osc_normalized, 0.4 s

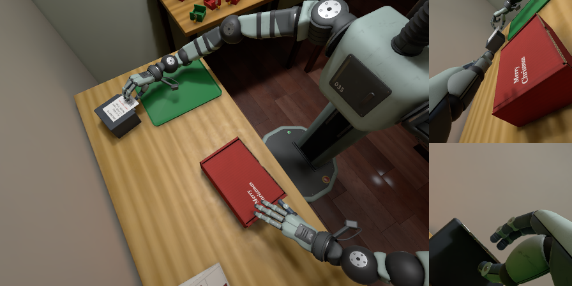R 702 -437 78, 80 20 -56, 55 13 83, 27, tips 13 20 104, 20 59 105, 5 59 105, -8 34 56. L 479 196 106, 15 -26 -96, -43 85 -30, 25, tips 47 -87 62, 23 -121 81, 4 -129 85, -15 -122 82. Base. Camera 644 144 759, -17 -35 -92, -87 49 -3

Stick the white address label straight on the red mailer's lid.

[0.000, 0.000, 0.000, 0.000, 0.000, 0.000, 0.66, 0.001, 0.015, 0.000, 0.000, -0.033, 0.000, 0.000, -0.023, 0.000, 0.000, 0.000, 0.000, 0.000, 0.000, 0.000, 0.000, 0.000, 0.000, 0.38, 0.000, 0.000, 0.000, 0.000, 0.000, 0.000, 0.000, 0.000, 0.000, 0.000, 0.000, 0.000, 0.000, 0.000, 0.000]
